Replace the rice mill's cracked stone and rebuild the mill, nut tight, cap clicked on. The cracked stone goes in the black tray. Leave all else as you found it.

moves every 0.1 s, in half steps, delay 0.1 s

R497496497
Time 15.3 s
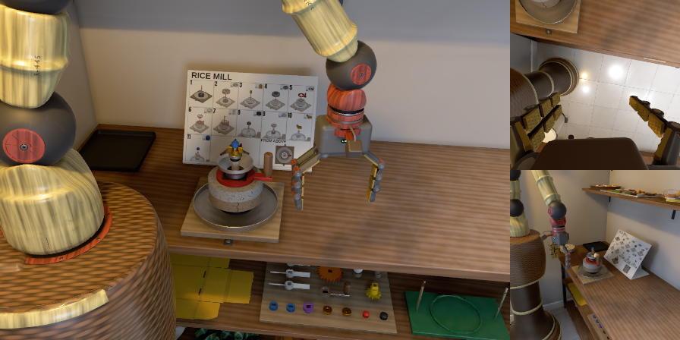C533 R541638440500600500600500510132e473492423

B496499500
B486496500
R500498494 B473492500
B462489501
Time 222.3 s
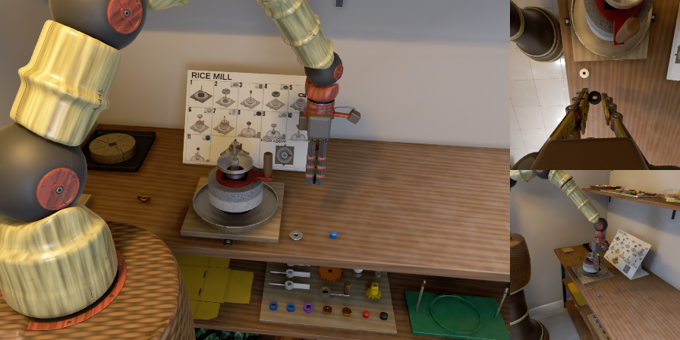C533 R538658504501600501512499599025e485518442

R430420524
R419436530
R407454533
R402474536
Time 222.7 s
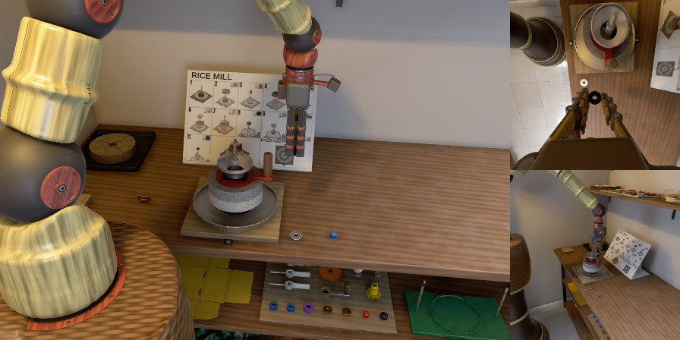C533 R523643510501600500512500599025e474509441

R399486536
R398494537
R399498536
R403500535
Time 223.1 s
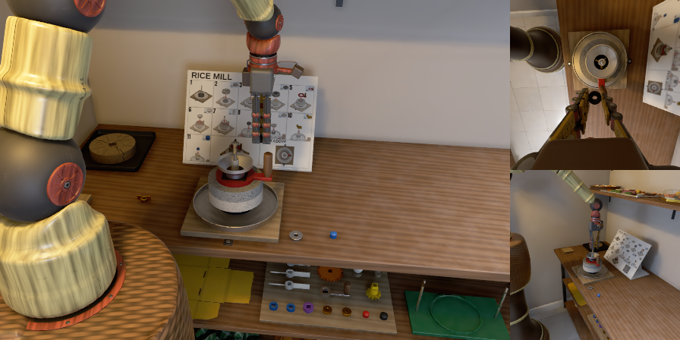C533 R502641519500600500512500599025e463507444

R413506530
R440514520
R466522509
R487514502
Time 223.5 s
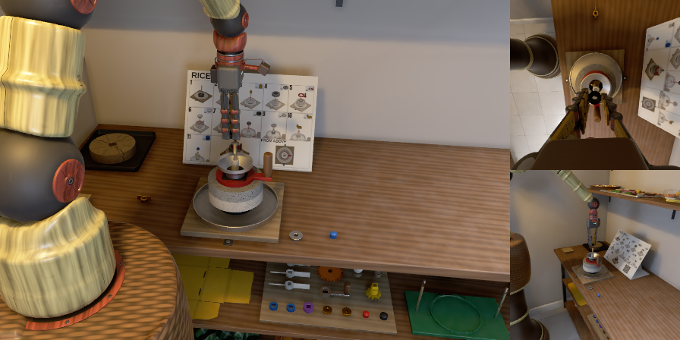C533 R487644524500600500512500599025e458509448

hold
R500496497
hold
hold
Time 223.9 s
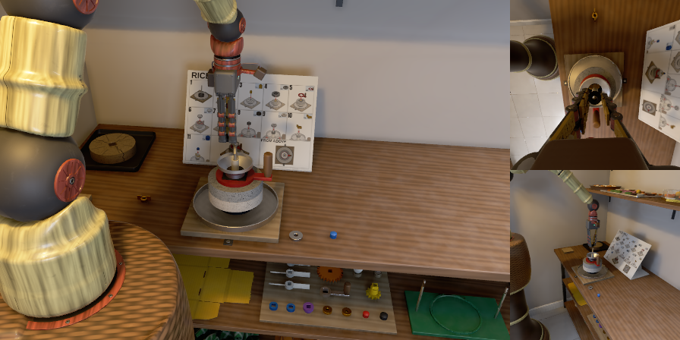C533 R486645525500600500512500599025e458509448

hold
hold
hold
hold
R501496496
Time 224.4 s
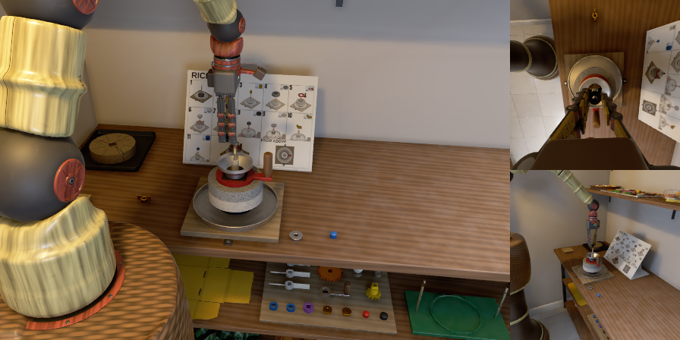C533 R486645525500600500512500599025e458509448

R506496497
R508498497
R508500497
R510500496
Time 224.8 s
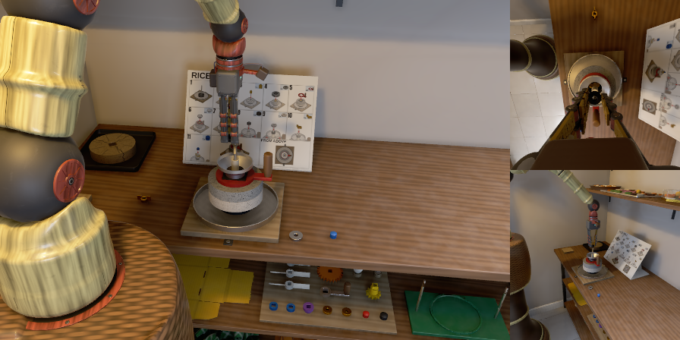C533 R488646525500600500512500599025e459509448

R510500496
R508500497
R506502497
R503504497
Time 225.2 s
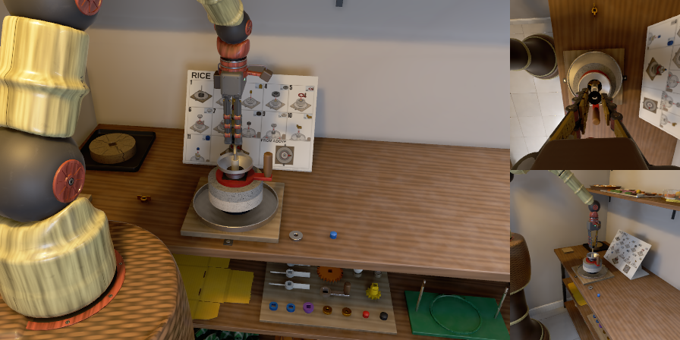C533 R490646524500600500512500599025e460510449

R498508496
R498508496
R497508497
R499504499
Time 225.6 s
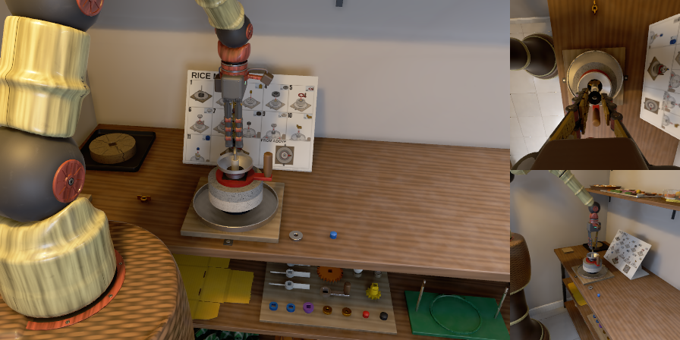C533 R490649524500600500512500599025e460511450

hold
hold
R498514496
R498532496
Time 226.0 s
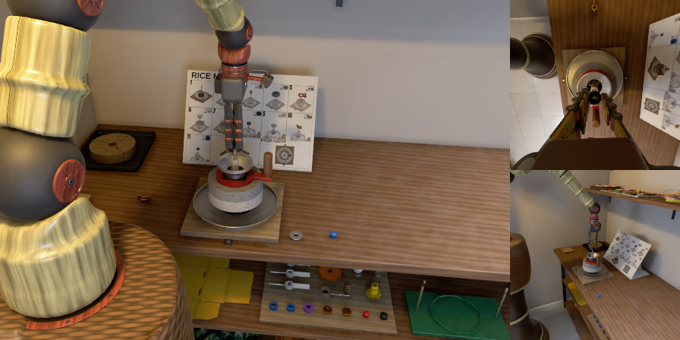C533 R490650524500600500512500599025e461512450

R497538497
R499528499
R499522499
R497518497501500499518
